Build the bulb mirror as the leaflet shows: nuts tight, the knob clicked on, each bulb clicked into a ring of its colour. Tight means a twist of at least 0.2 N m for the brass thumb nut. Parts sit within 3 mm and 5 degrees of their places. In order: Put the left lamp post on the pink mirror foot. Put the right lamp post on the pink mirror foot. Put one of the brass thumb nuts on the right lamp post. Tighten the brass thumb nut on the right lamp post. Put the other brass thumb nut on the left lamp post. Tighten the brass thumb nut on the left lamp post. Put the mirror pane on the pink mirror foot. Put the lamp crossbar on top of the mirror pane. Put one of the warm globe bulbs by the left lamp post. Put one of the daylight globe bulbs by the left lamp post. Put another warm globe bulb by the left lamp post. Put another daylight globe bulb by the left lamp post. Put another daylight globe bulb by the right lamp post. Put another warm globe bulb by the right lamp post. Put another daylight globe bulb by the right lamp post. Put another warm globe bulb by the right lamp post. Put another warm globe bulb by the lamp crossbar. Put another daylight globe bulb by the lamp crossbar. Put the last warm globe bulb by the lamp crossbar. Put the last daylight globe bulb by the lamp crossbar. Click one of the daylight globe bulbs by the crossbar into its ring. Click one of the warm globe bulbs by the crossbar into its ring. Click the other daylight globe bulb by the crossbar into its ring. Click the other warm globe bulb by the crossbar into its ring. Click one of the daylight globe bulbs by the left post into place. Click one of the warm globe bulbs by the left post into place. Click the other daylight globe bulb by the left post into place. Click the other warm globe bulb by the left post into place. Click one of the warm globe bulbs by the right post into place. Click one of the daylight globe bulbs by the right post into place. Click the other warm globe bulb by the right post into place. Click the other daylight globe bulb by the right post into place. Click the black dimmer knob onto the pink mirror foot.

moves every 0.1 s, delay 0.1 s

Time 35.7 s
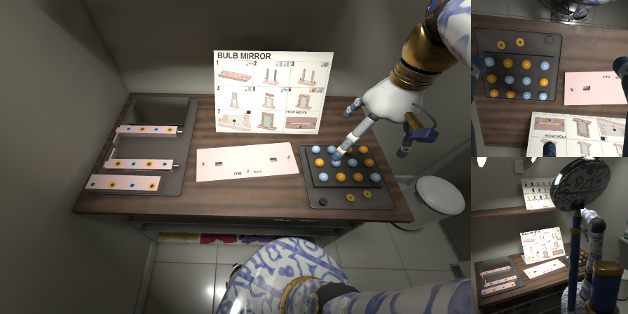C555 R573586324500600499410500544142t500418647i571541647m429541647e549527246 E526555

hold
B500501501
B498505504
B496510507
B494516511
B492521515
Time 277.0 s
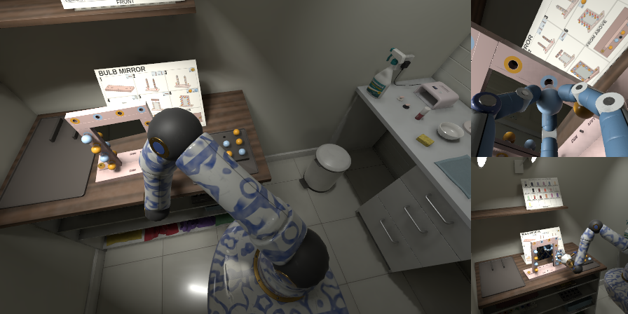C555 R428644367474501597500600499023t500481646i517510646m482510646e475568312 E490555

hold
hold
R499499505
R497499509500499500500
R497499510
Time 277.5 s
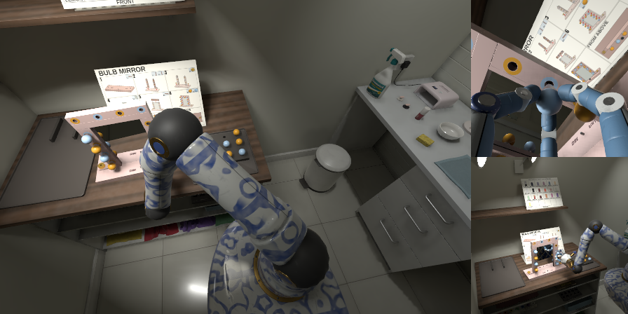C555 R428644368474500597500600500023t500480646i517510646m482510646e475569313 E490555

R498500509
R498500508
R498500506
R499499503
hold
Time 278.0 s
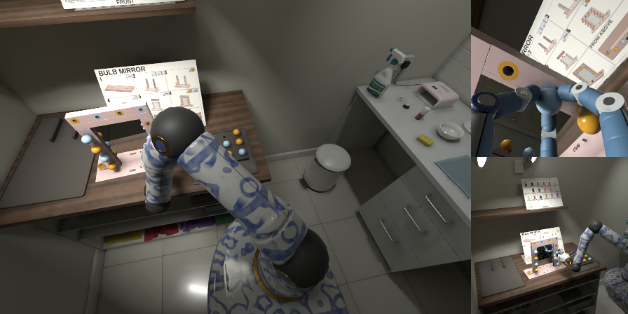C555 R427644372473500596500600500023t500480646i517509646m482510646e476569314 E490555

R500500502t500509497i489495495m511492495
Rt500510496i488494494m513492494
Rt500508497i490495495m510493495
Rt500503499i497498499m504498499
Rt500499500i501500500m499500500
Rt500498500i501501500m499501500
Rt500498500i502501500m498501500
Rt500498500i502502500m498501500
Rt500496500i503502500m497502500
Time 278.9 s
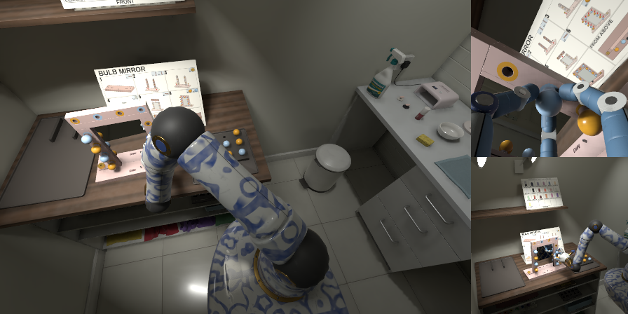C555 R427644373473500596500600500028t500478646i519510646m480511646e476569314 E490555

Ri503502500m497502500
Rt500497500i503502500
Rt500498500i502502501
R500499499m499501500
R502499494
R503500488i501500500e500499500
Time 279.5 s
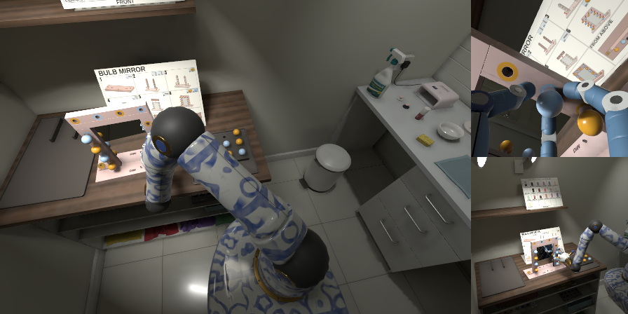C555 R427644373473500596500600500037t500474646i523513647m477513647e476569314 E490555

R505504480497503500500
R507509475494508500500
R507515473488514501500
R509518477482518501500
R513517486477519500500
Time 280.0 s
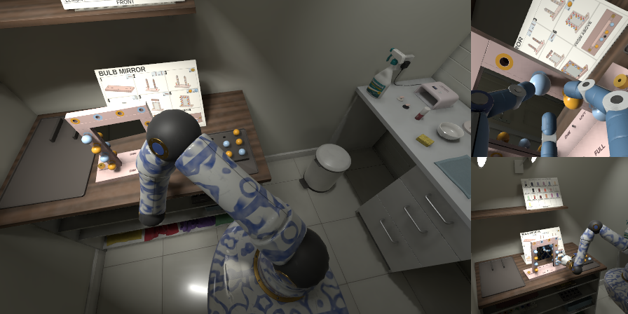C555 R430648362484509598499600491038t500473646i524513647m476513647e474569312 E490555

R518514497474518500500
R525511508471516499500e533481519
R531508518469513499500e544478524
R538507526469510499500e551477524
R543507529469508500500e555480523
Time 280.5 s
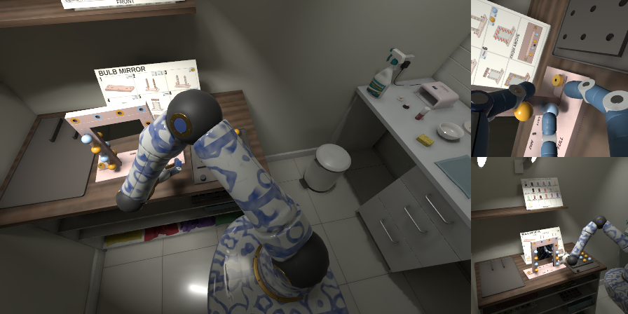C555 R442656362513553584491585447038t500473646i524513647m476513647e487561318 E490555

R550508529468507502500e560484522
R554509527468506504500e563491522
R557510522469505506500e566497521
R560510519470505508500e569504520
R561509515472506511500e571510517
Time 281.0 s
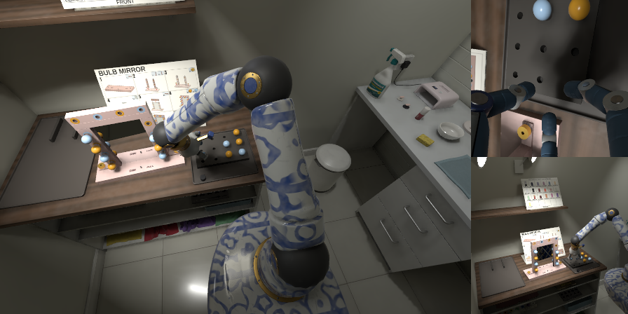C555 R468662374517590539479542412038t500473646i524513647m476513647e518554330 E490555

R559508512476506512500e569515513
R547505509482505510500
R532503505488504507500
R516502502494502504500
hold
